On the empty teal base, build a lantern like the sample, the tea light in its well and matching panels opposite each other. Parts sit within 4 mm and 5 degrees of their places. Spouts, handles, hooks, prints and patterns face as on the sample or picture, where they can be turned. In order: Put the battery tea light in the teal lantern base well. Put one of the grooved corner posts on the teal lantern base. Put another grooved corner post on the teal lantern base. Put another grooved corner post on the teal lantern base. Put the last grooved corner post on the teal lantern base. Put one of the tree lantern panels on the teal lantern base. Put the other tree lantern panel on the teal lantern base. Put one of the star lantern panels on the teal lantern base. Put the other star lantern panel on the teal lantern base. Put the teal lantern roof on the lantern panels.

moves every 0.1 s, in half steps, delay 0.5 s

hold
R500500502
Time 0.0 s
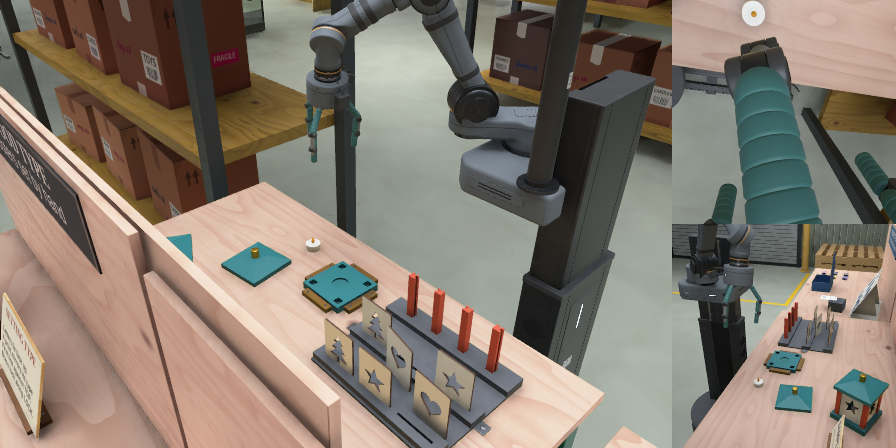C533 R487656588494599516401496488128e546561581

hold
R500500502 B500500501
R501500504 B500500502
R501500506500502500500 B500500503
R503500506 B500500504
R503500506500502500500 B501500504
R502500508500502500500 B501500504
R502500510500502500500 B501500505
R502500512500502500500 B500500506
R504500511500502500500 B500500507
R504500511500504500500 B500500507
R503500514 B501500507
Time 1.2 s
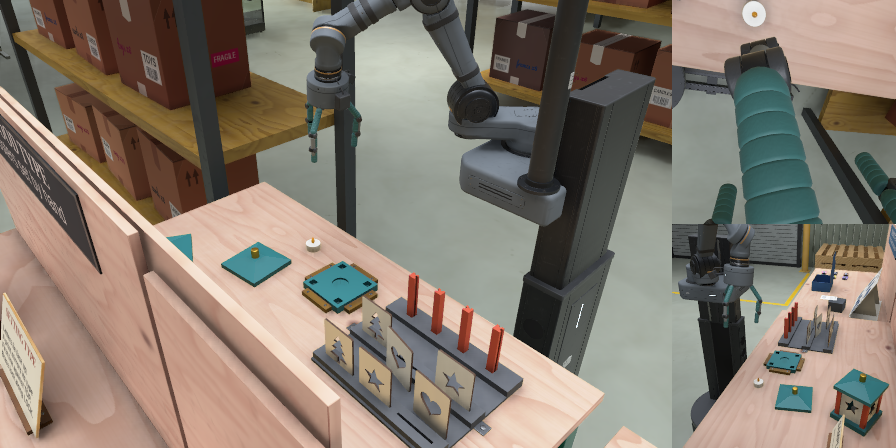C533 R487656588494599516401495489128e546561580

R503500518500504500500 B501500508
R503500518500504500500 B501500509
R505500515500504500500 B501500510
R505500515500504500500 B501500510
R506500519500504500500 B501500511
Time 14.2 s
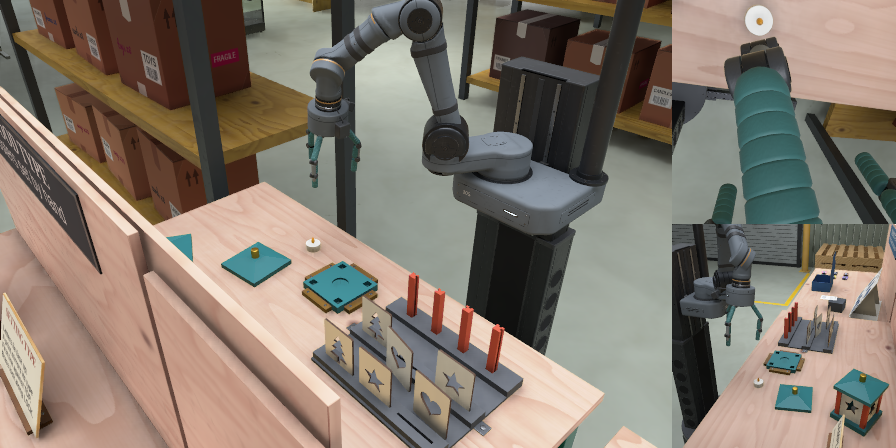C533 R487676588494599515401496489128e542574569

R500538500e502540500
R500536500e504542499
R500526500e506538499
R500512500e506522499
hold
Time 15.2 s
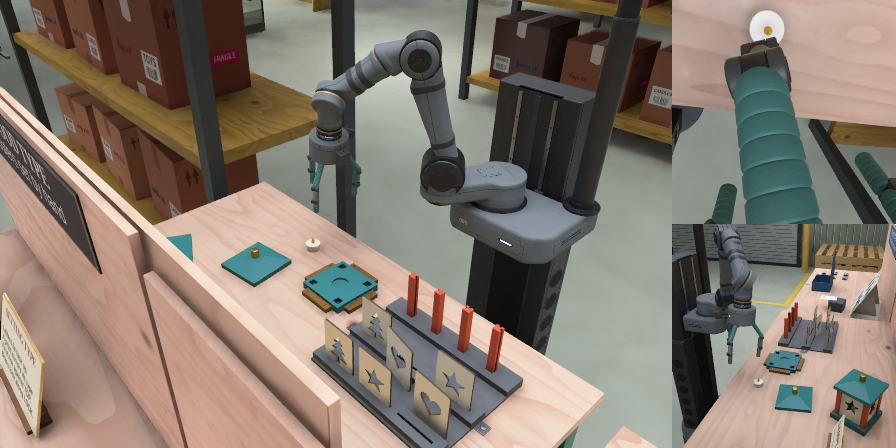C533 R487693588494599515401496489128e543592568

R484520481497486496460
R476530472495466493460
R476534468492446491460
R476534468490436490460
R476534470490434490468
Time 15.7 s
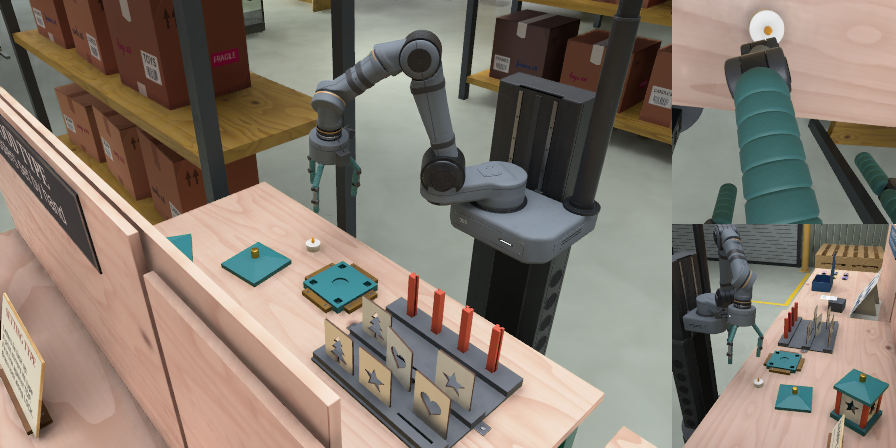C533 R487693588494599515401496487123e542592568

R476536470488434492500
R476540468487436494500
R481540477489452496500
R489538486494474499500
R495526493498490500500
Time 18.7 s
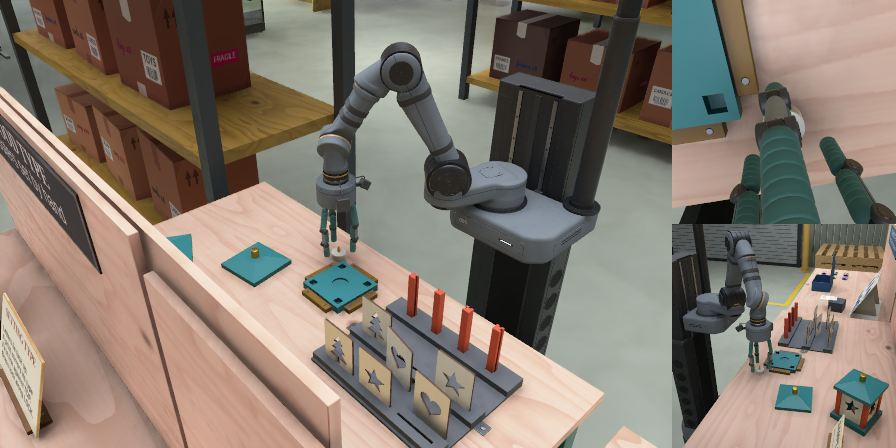C533 R493716563499600500403499524066e532597562

R502504500500500500500
hold
hold
R500500500500500500477
hold
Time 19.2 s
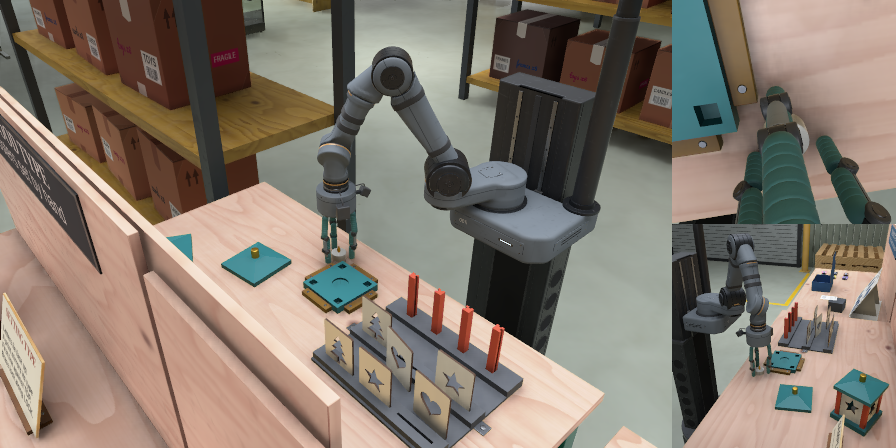C533 R494722563499600500403499524059e527599562

hold
hold
hold
hold
hold
hold
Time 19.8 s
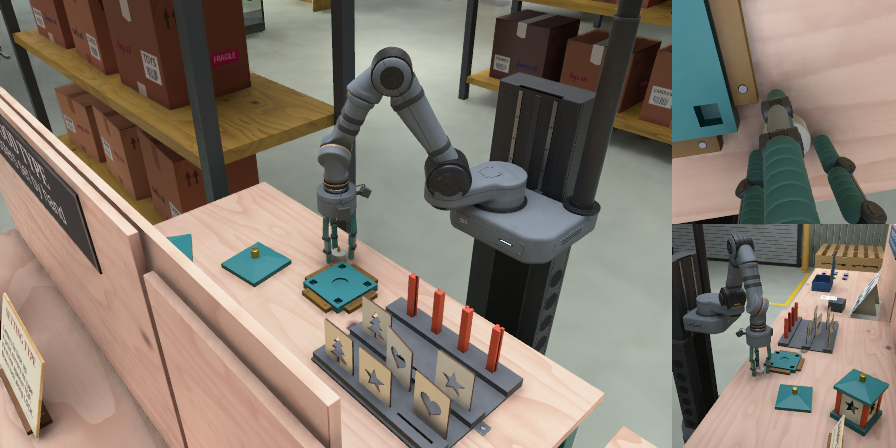C533 R494722563500600500403500525050e527599562

R500480498500498500500
R499460494500494500500
R500444478500480500500
R502442457500466500500
R502458436500456498500
R501480422500448498500
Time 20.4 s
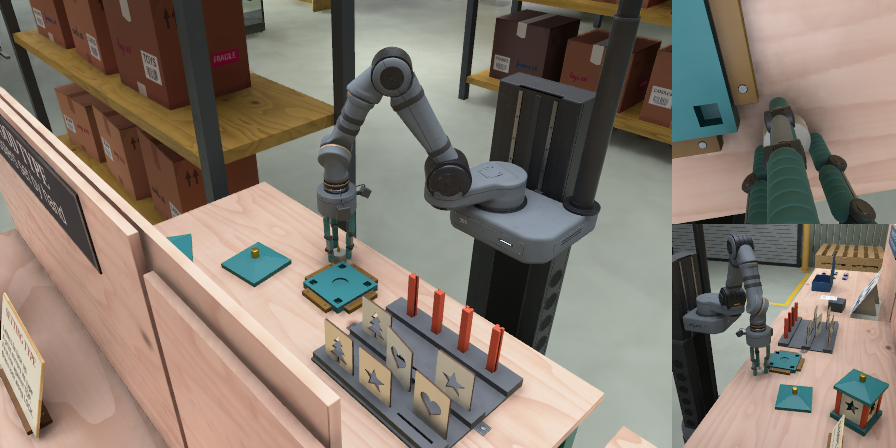C533 R494721563500600500403500524039e528599562

R501498418500448498500
R501506418500450500500
R501514420500456500500
R502520426498464500500
R501526451498478500500
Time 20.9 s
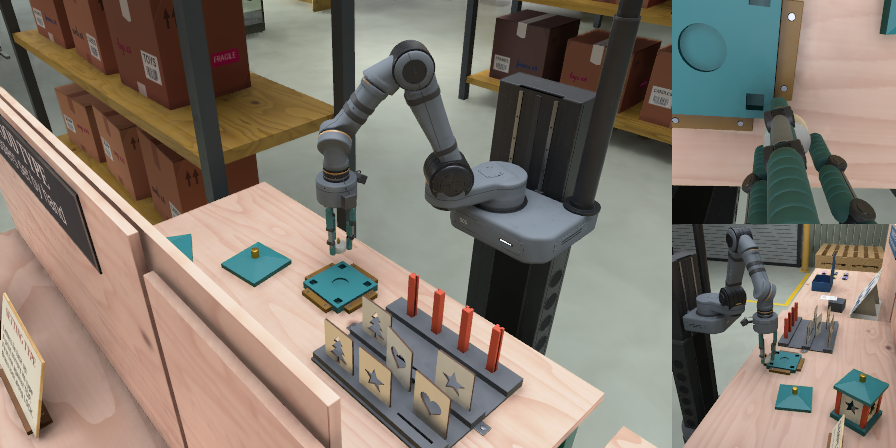C533 R494709550500600500400500492039e537595556

R501526475
R500516492
hold
hold
hold
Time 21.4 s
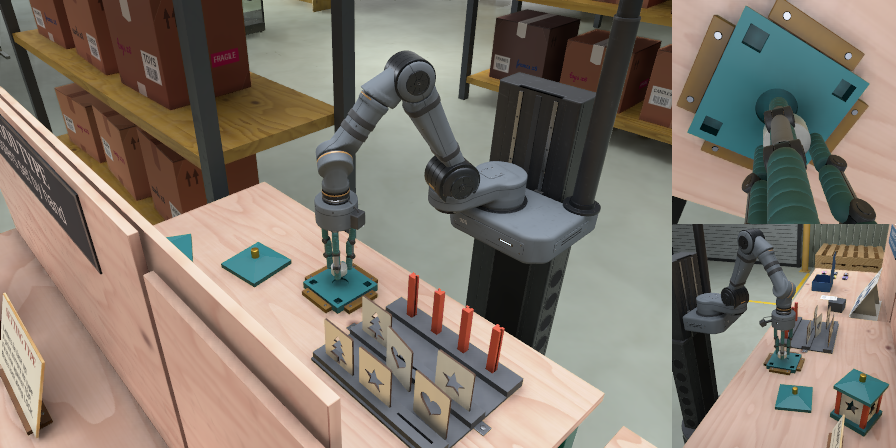C533 R495713531500600501410501457039e534598545

R500502500
R502508500
R504510499
R502510500
R500510500
R500512500500498500500
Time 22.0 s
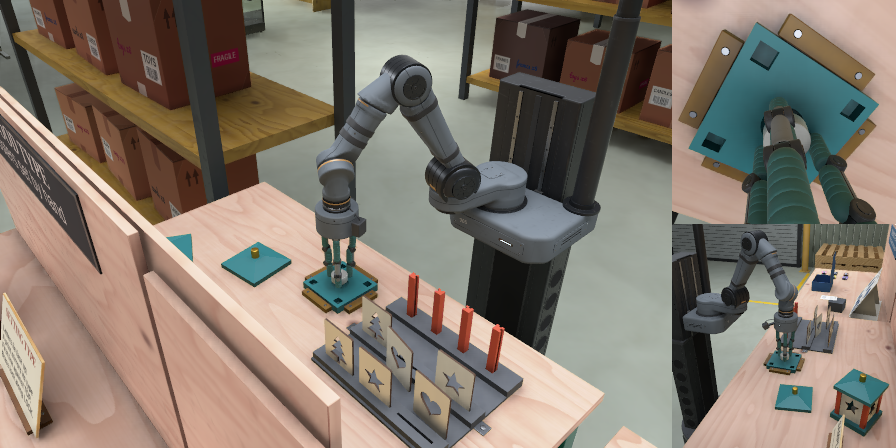C533 R495715530500600500410500457039e533598544

R500508500
R500500500500500500500
hold
hold
hold
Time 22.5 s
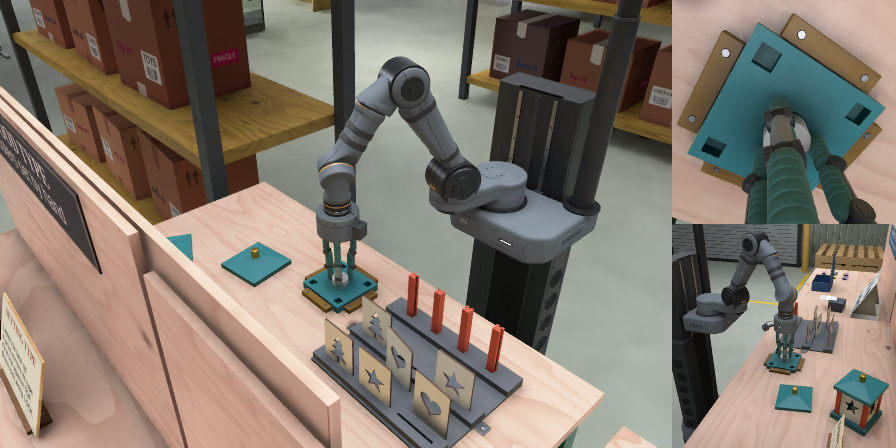C533 R495718530500600500410500457039e531600543

hold
hold
R500500500500500500513
hold
hold
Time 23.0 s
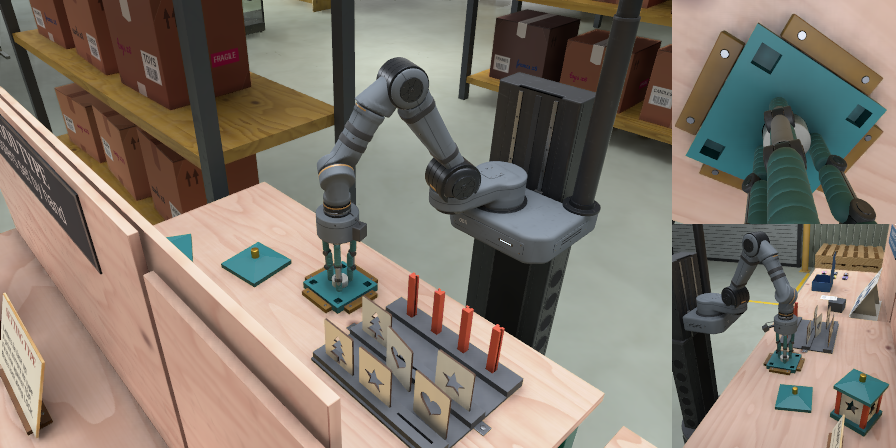C533 R495718530500600500410500456039e531600543

hold
hold
R500484500
R500462500500500500479
R504430499498500502500
R507406495497500505500
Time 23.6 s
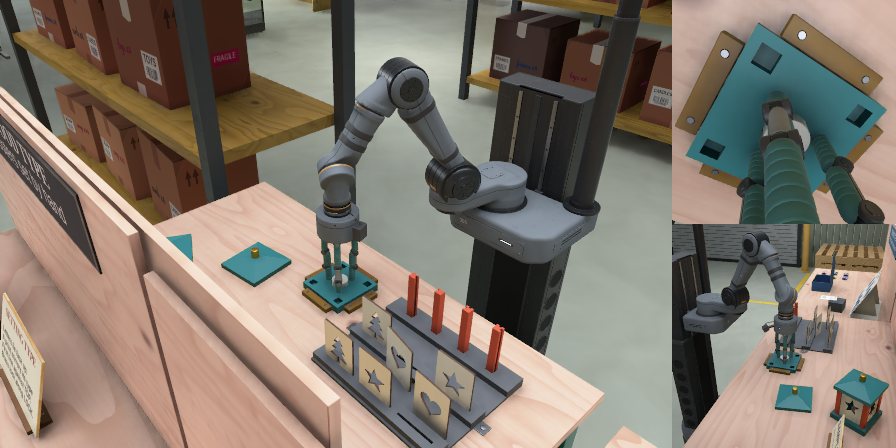C533 R495718530500600500410500456052e531599543

R526404477489500516500
R551418456477500531500
R574436439477500531500
R587452434486500521500
R590466430498500502500
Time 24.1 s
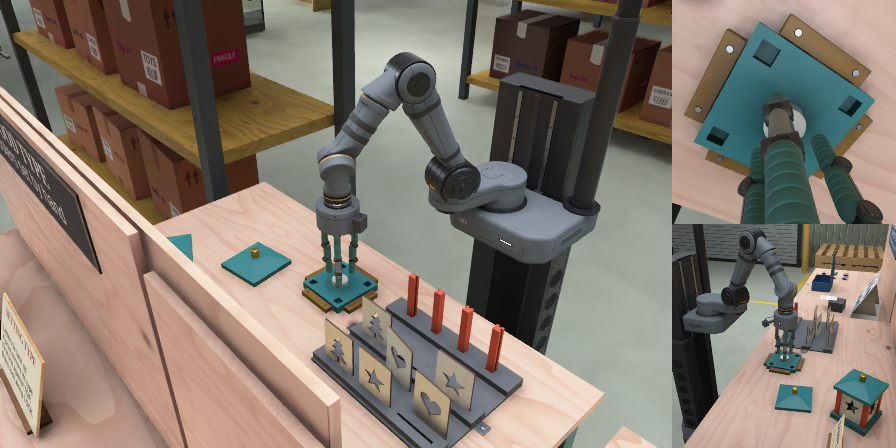C533 R496707529499600499410498456041e541594547

R594472429509500484500
R593474433519500472500
R588480440524500467500
R570496452519500472500
R543514469509500484500
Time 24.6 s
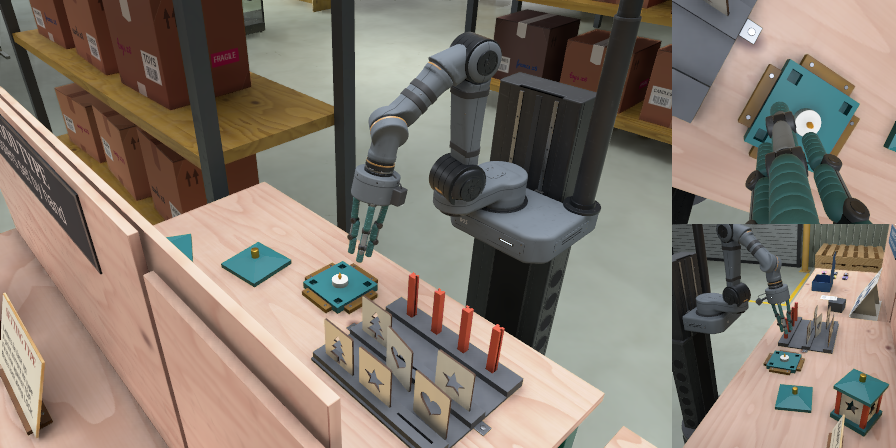C533 R513689516477596484413473458031e576591553

R522516486
hold
hold
hold
hold
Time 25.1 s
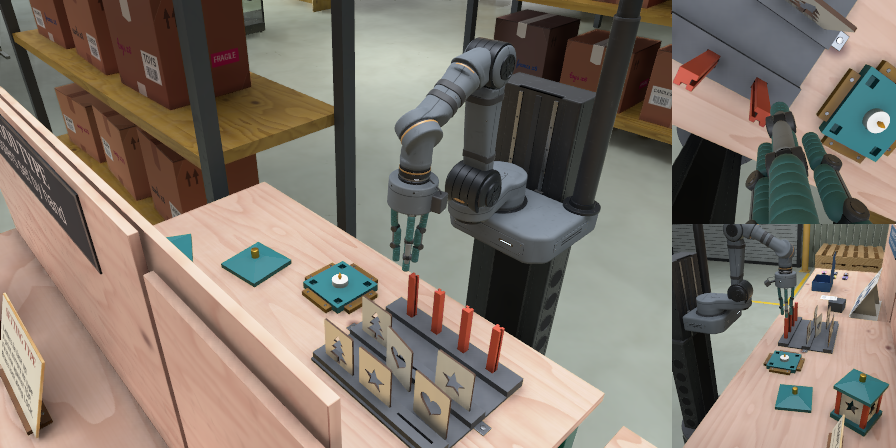C533 R534684502497600499410497456031e574590543

R502528498500498500500
R504554497500496500500
R504558497
R502548498
R500528500
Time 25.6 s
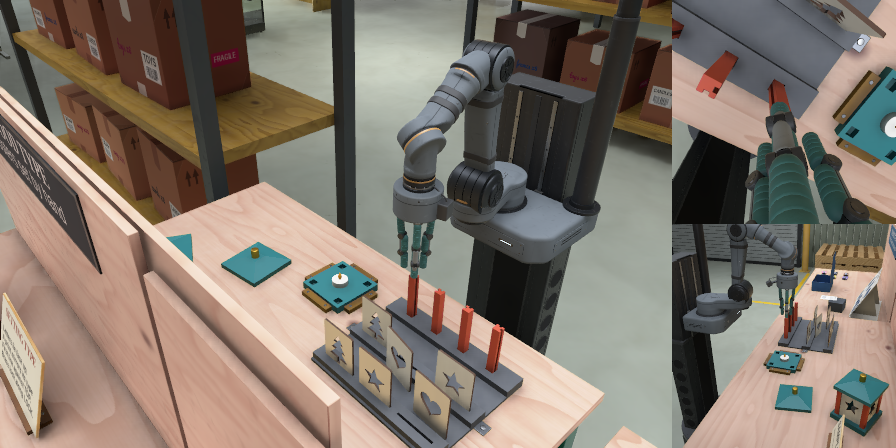C533 R537686500500600500410500456031e573590541

hold
hold
R502498500500500500475
hold
R500500500
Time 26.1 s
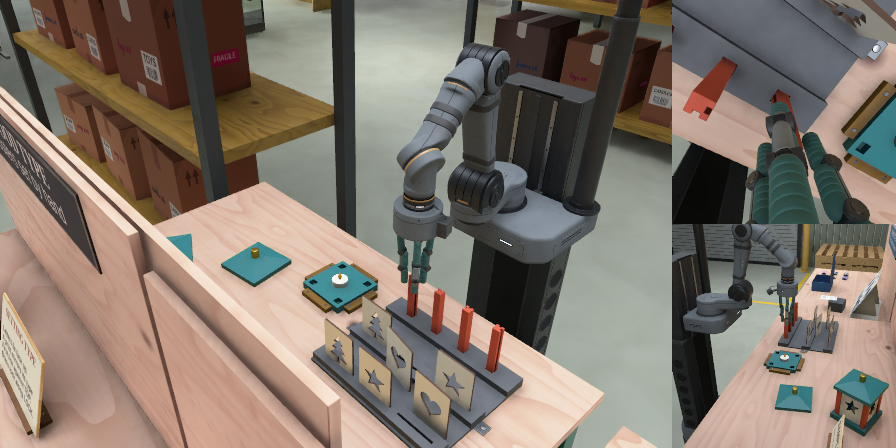C533 R537697499500600500411500455031e570591536

hold
hold
hold
hold
hold
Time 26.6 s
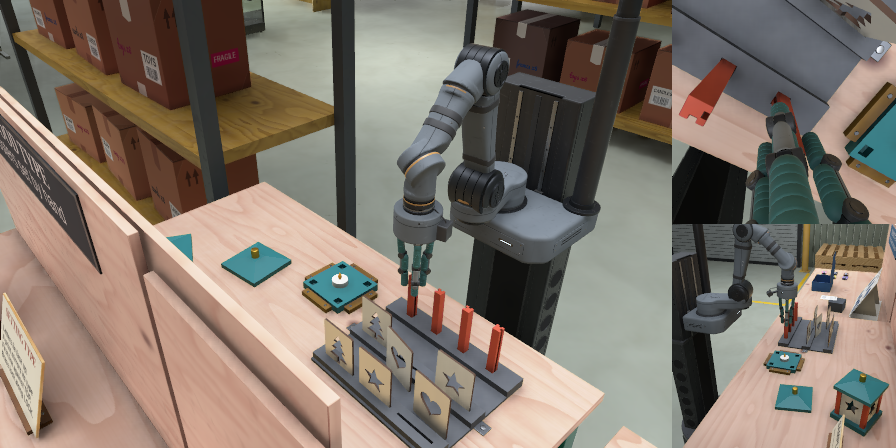C533 R537698499500600500411500455025e569591536

R500484500e511498502
R498466502e516498511
R489456514500504500500
R475458529500512500500
R460472544500528500500
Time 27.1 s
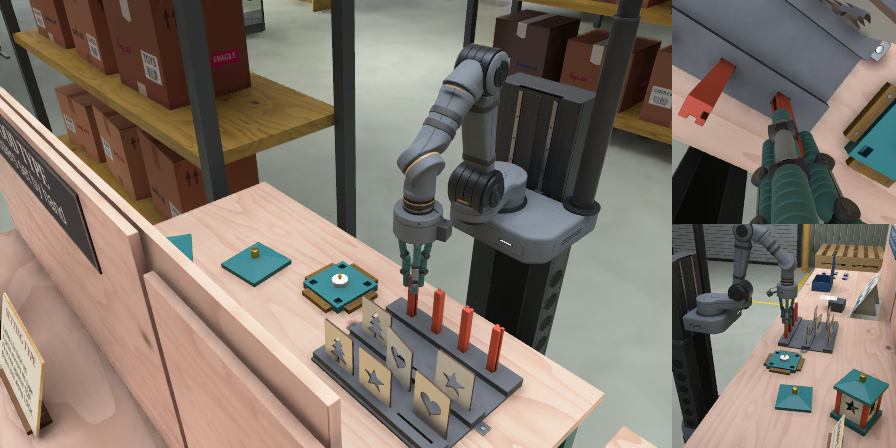C533 R537698499500600500411500455019e569591536

R452486556502542500500
R455494553502550500500
R460498548502554500500
R462500544502554500500
R462500544500554502500
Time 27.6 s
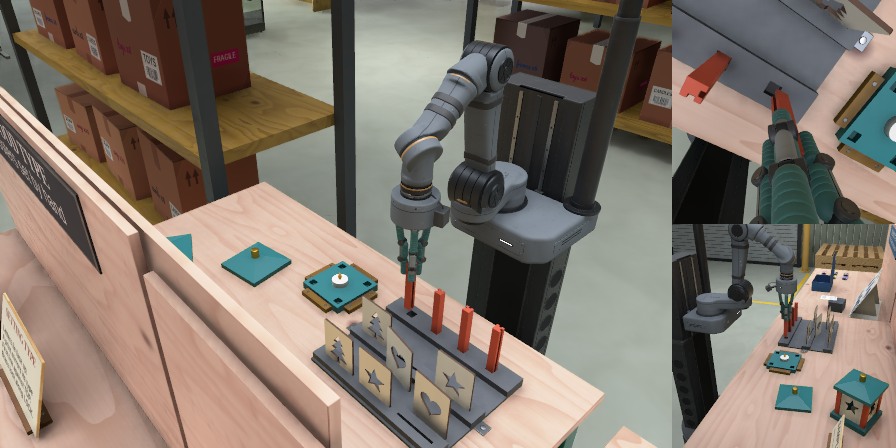C533 R534689504500600499408499461019e572590542

R464500544500554502500
R464500544500554500500
R464500544502552500500
R462500544502554502500
R464500544500554502500
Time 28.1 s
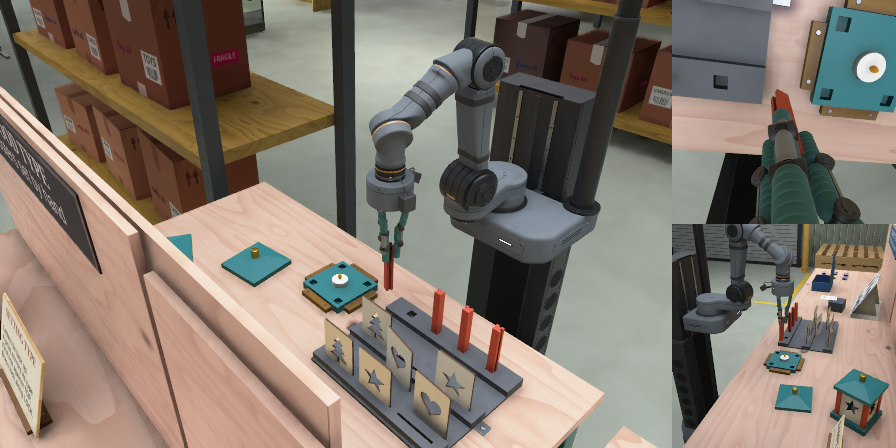C533 R522688517501600500400501508019e568590544

R464500544500552502500
R460500546500552500500
R458502549502552500500
R453508554502546502500
R452514556500536502500
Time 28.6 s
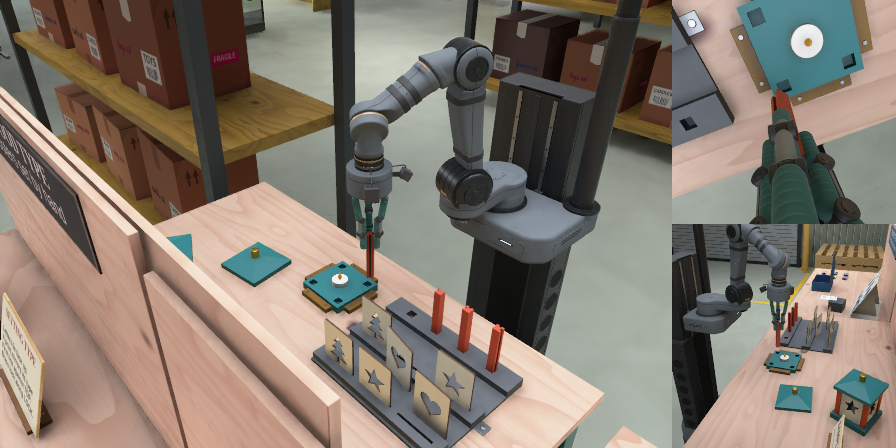C533 R511688529500600500417500556019e562591546

R467522541500520502500
R482526522500508502500
R497518505
R500506498
hold
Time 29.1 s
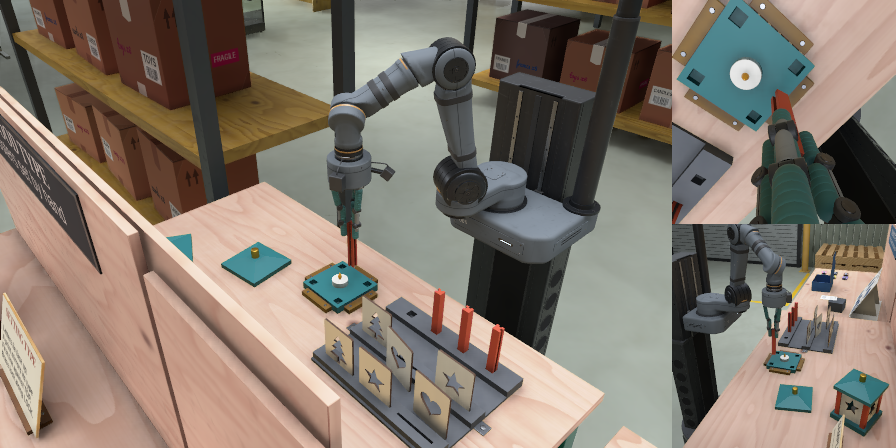C533 R500689542500600500450500587019e552592550

hold
R500502500500506500500
R498506500500512500500
R498512500
R500514500
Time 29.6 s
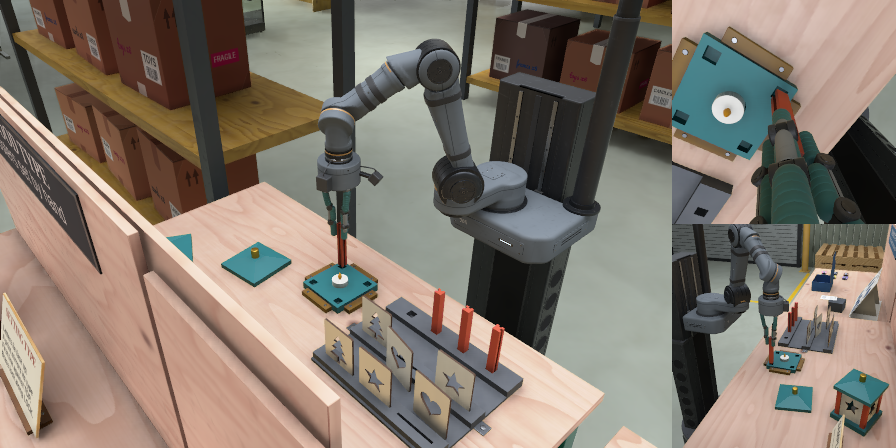C533 R496694547500600500456500590019e549592550

R500510500
R500504500
hold
hold
R500512500
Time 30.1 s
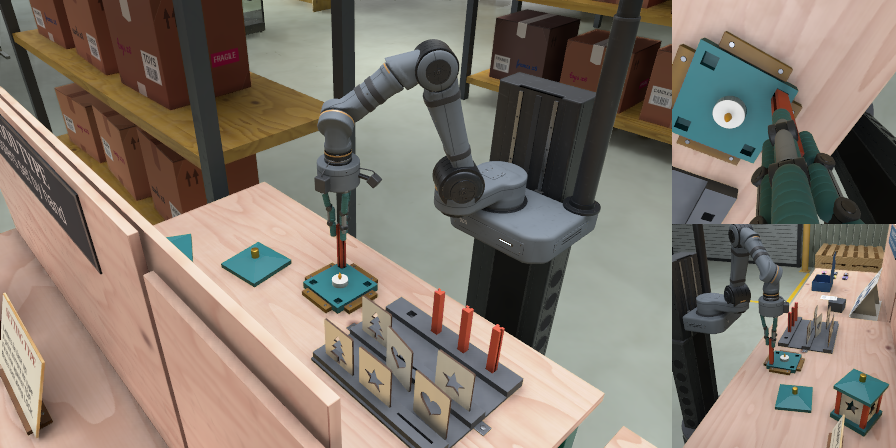C533 R496695547500600500461500592019e547593550

R500520500
R500526500
R500530500
R500536500
R502538500
R502532502
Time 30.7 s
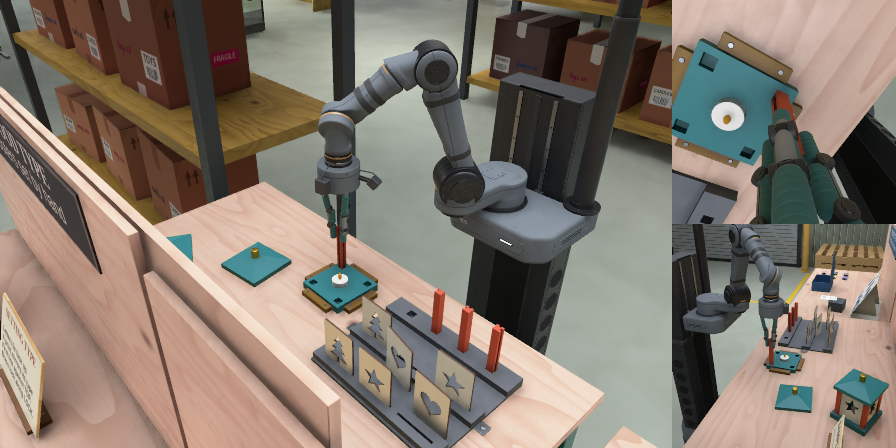C533 R496696547499600500461500592019e547593550

hold
hold
hold
R502514502
R502504502503500495510
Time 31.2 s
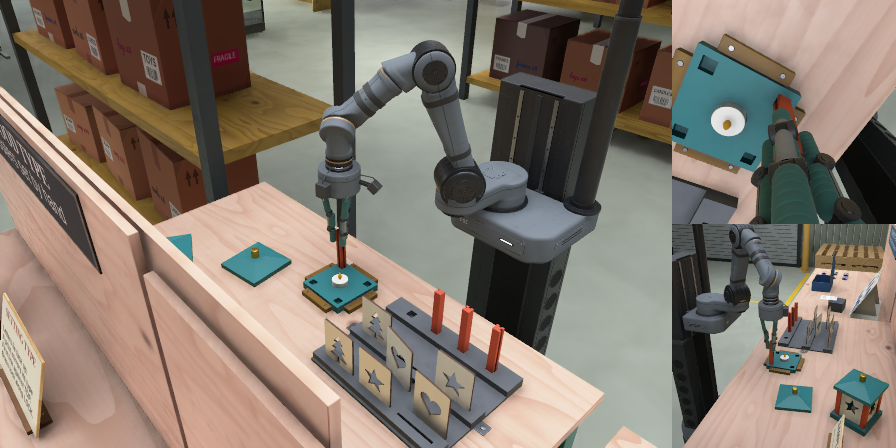C533 R496699547498600499461500592020e546593550

R502502502
hold
hold
hold
hold
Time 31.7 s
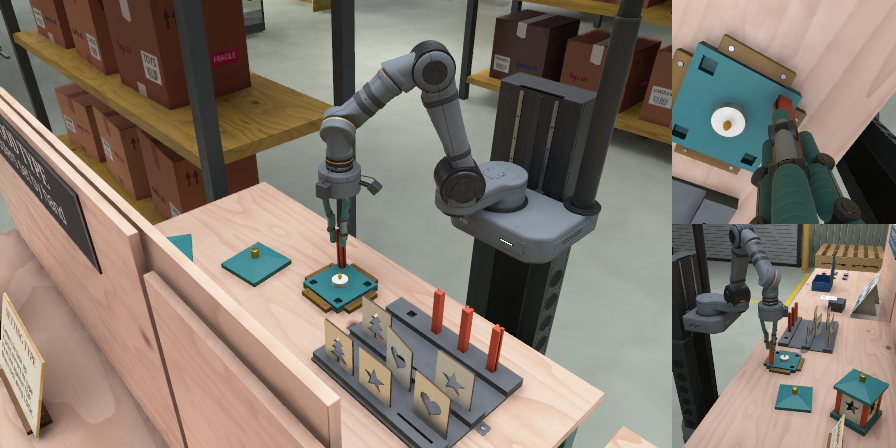C533 R496699547498600499461500592019e546593550

hold
hold
R500496498
R500478500
R500456500
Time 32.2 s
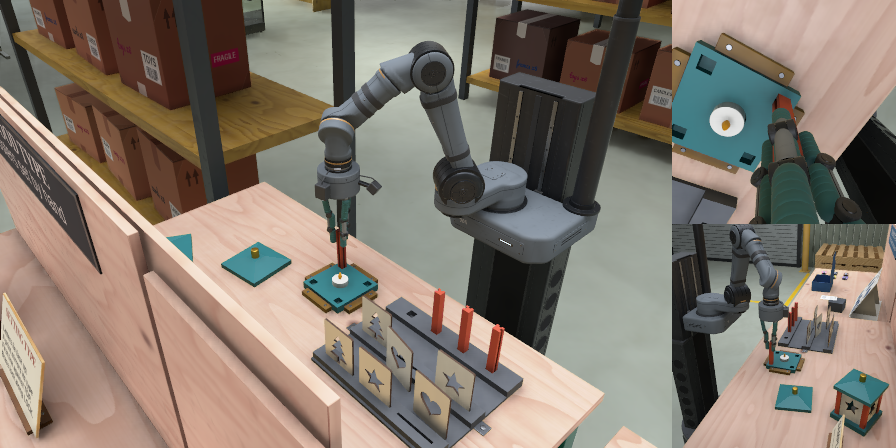C533 R496699547500600500461500592026e545594550

R500428498498500502503
R503406493497500505500
R516400477490500512500
R532410457483500520500e603490496
R552442433479498527500
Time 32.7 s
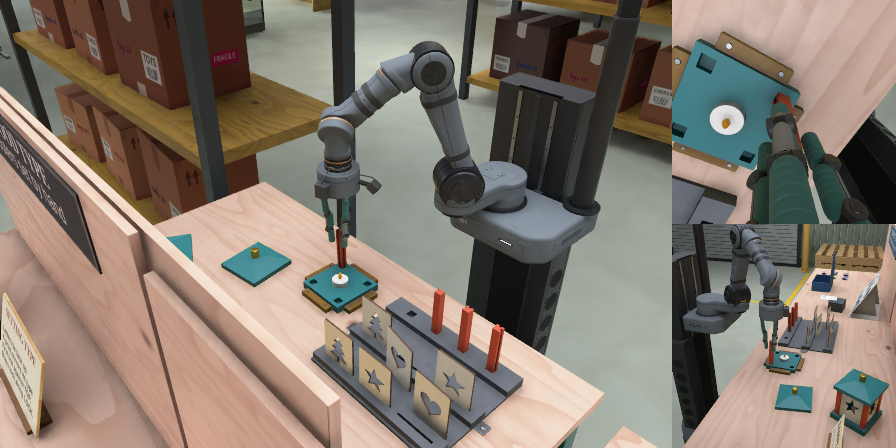C533 R496696547500600500461500592029e548593550

R563474416479498528500
R561496423484498521500e611510464
R551504437490498512500e581504446
R548508442495498507500e562500451
R554510433e559498466
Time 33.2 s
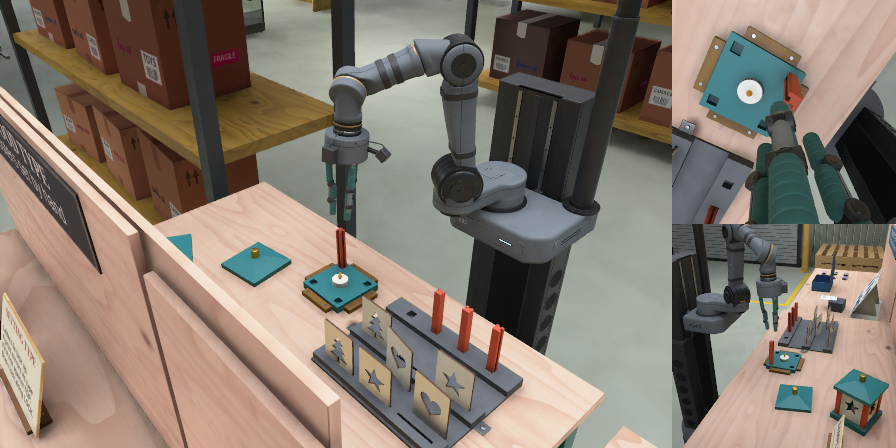C533 R501673540488599491461504592032e572590550

R566510422500498500500e558496473
R575512414505496493500e543492478
R579512411511496486500e518492478
R579514413520496476500
R579516415525496471500
